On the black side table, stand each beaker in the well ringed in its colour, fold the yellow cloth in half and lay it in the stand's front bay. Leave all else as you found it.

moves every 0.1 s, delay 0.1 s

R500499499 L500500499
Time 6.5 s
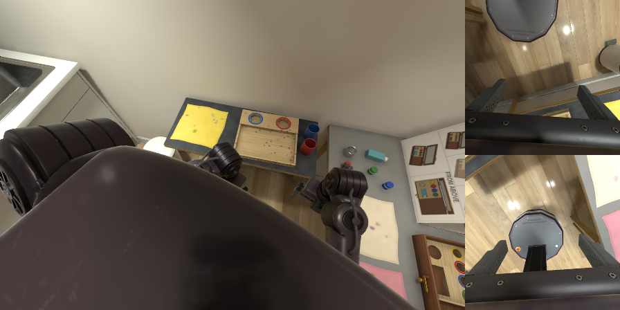C562 R561653286500600500581500441110e544619200 L493654302500600500419500559110e423607245

B503502503
B510508511
B519516522
B528524532
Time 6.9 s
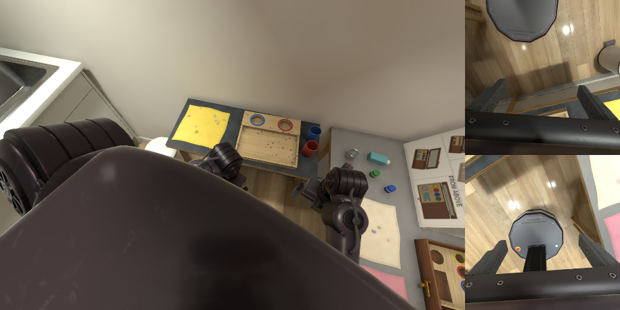C562 R561653287500600501581501441110e543619203 L493654303500600501419500559110e423607248

R498501506 L498501506 B536531540
B542537547
B545540551
B546542553
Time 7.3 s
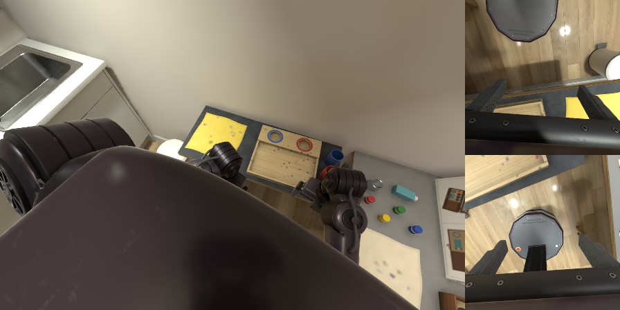C562 R561653286500600500581500441110e543619200 L493654302500600500419500558110e423607245

B545541553
B543539551
R498499497 B539535546
B534530539
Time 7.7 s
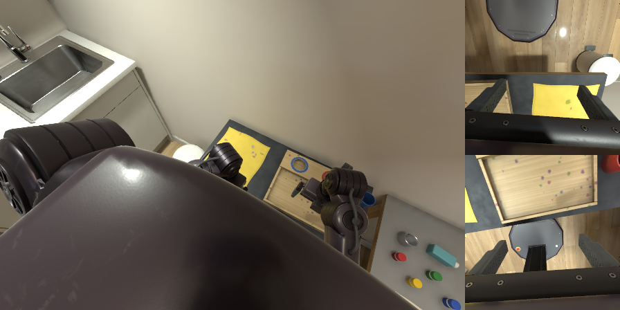C562 R561653285500600500581500441110e544619198 L493654302500600500419500559110e423607244

B527524531
B519516522
B510508511
hold
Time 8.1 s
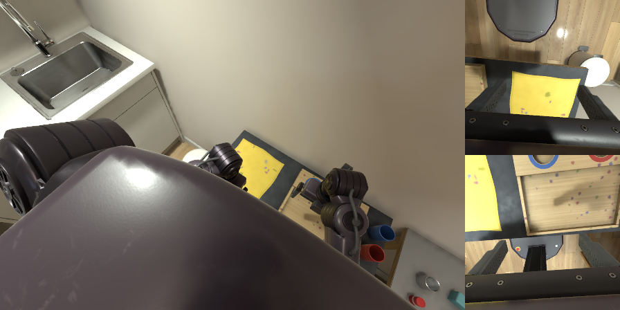C562 R561653285500600499581500441110e544619197 L493654301500600499419501558110e423606243

hold
hold
hold
hold
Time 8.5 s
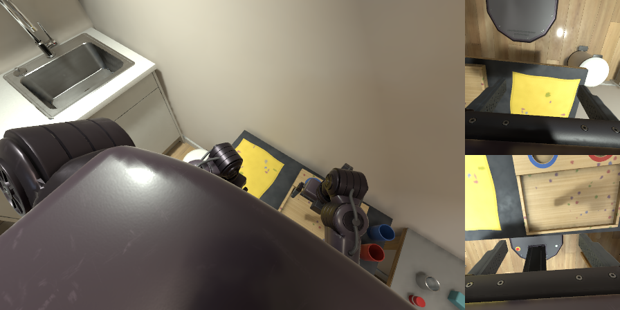C562 R561653286500600500581500441110e544619201 L493654303500600500419500559110e423607246

hold
R499499499 L500502502501503500500
L502508507503509500500
L505515516505516501500
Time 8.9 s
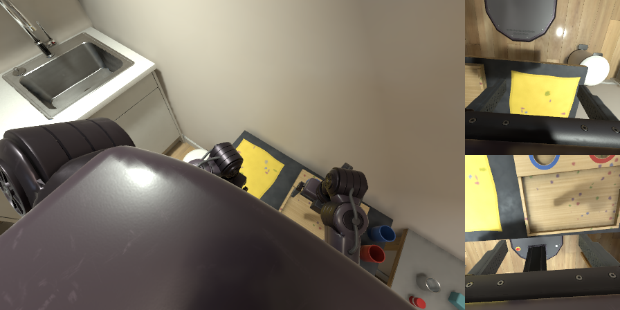C562 R561653286500600500581500441110e544619199 L493656304500600502423499564110e423607247

L507522526506523502500
L509528536507530503500
L509531543507535503500
L508532547507539504500
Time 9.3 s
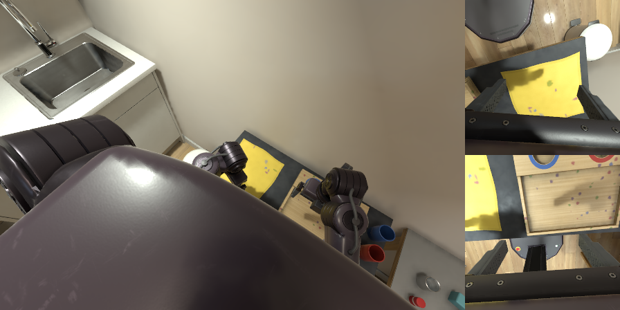C562 R561653286500600500581500441110e544619200 L497668320499599512457489590110e426612258

L507531547506541504500e512510539
L504529548504541504500e513508541
L502525546501539503500e513504540
L500520542500535502500e512501539
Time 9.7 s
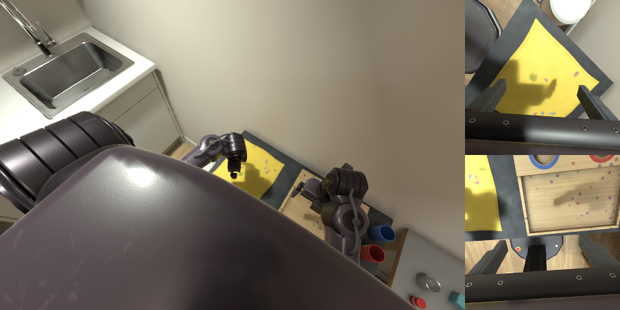C562 R561653286500600500581500441110e544619199 L500681341502598517519483597110e432616276

L498514536499531501500e510499536
L496509528498527501500
L497505521498521500500
L497503515498515499500
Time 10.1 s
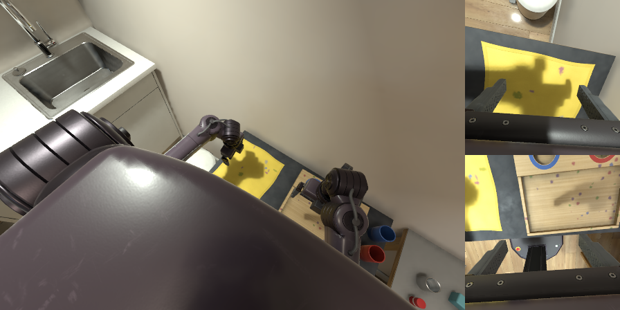C562 R561653285500600500581500441110e544619199 L498686354507599513557486581110e435615289

L498501508499509499500
hold
hold
hold
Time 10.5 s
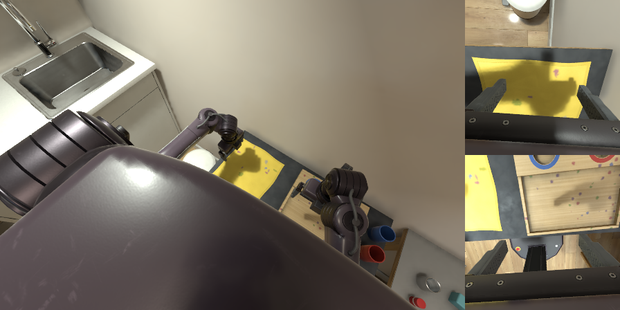C562 R561653285500600500581500441110e544619199 L498687357509599511563486576110e436614292

hold
hold
L501498497
hold
hold
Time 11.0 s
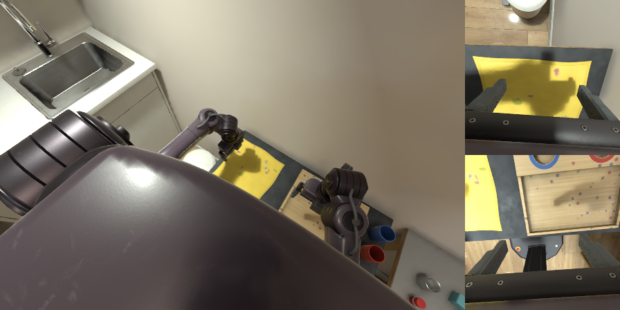C562 R561653285500600500581500441110e544619199 L498686356509599511563486577110e436614292

R502500498500500500497
R509503497501500499500
R500500499500500500491
hold
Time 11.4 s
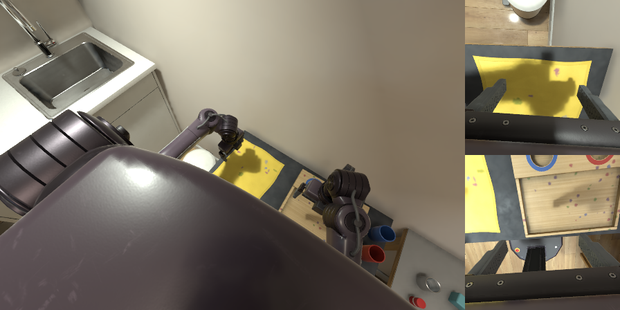C562 R562653285500600500581500441110e544619199 L498686356509599511563486577110e436614292

hold
hold
hold
hold
R503501499
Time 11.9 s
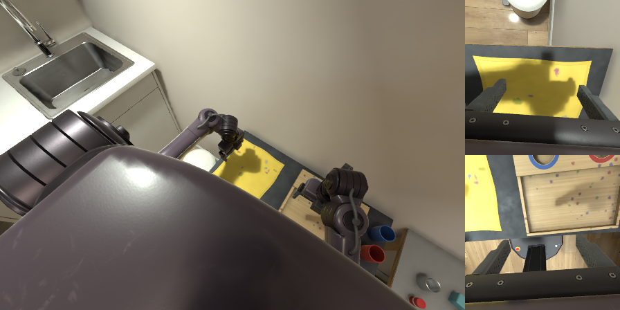C562 R561653285500600500581500441101e544619199 L498686356509599511563486577110e436614292

R513507499501500497500
R530516500502499493500e510500498
R550525500502498490500e514499498
R566533498503497489500e520498497
